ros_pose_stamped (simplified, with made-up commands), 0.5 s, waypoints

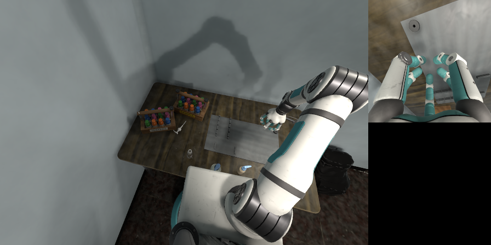R 589 -229 98, 0 1 -100, -28 96 1, 35, tips 0 -26 146, 25 -8 147, 15 20 147, -15 21 147, -25 -8 147. Base. Camera 10 199 923, 51 10 -86, 20 -98 0
pose: {position: {x: 0.5890, y: -0.2290, z: 0.0978}, orientation: {x: 0.140, y: -0.990, z: -0.004, w: 0.000}}
gripper: {position: 0.0352}
thumb: {thumb_x: 0.0000, thumb_y: -0.0258, thumb_z: 0.1463}
index: {index_x: 0.0248, index_y: -0.0078, index_z: 0.1469}
middle: {middle_x: 0.0152, middle_y: 0.0205, middle_z: 0.1465}
ring: {ring_x: -0.0150, ring_y: 0.0207, ring_z: 0.1465}
little: {little_x: -0.0248, little_y: -0.0082, little_z: 0.1468}
base: {forward: 0.0000, left: 0.0000, turn_left: 0.000}

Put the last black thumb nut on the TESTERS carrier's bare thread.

pose: {position: {x: 0.5946, y: -0.3201, z: 0.0606}, orientation: {x: 0.223, y: -0.975, z: -0.004, w: 0.001}}
gripper: {position: 0.0350}
thumb: {thumb_x: 0.0000, thumb_y: -0.0265, thumb_z: 0.1466}
index: {index_x: 0.0246, index_y: -0.0078, index_z: 0.1469}
middle: {middle_x: 0.0149, middle_y: 0.0203, middle_z: 0.1464}
ring: {ring_x: -0.0150, ring_y: 0.0206, ring_z: 0.1466}
little: {little_x: -0.0246, little_y: -0.0082, little_z: 0.1467}
base: {forward: 0.0000, left: -0.0001, turn_left: 0.000}
